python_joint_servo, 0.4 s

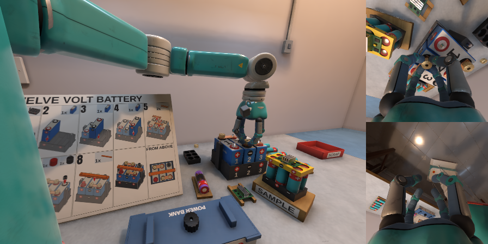R joints 99 98 -80 122 113 -92 -100, 350 -375 283, 0 0 -100, -82 58 0, 31, tips 0 -23 124, 22 0 123, 0 22 123, -22 0 123. L joints 83 42 -76 77 -89 85 -167, 545 185 120, 0 0 -100, -79 61 0, 16, tips 0 15 122, 15 0 122, 0 -15 122, -15 0 122. Torso joints 432. Base. Head 46 14. Camera 142 67 275, 67 70 -25, 72 -70 0
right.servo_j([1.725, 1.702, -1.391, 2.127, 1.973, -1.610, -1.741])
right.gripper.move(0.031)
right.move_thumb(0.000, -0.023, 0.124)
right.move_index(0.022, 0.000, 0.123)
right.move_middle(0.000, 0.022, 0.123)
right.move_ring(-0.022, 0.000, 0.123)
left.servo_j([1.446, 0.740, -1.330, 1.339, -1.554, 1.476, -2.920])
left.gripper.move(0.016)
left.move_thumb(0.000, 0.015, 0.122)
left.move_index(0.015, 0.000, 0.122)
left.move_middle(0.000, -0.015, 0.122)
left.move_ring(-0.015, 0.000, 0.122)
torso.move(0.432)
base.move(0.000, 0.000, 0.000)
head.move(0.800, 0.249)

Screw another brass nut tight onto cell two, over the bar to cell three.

left.servo_j([1.447, 0.747, -1.329, 1.351, -1.560, 1.472, -2.724])
left.gripper.move(0.020)
left.move_thumb(0.000, 0.017, 0.122)
left.move_index(0.018, 0.000, 0.122)
left.move_middle(0.000, -0.018, 0.123)
left.move_ring(-0.017, 0.000, 0.122)
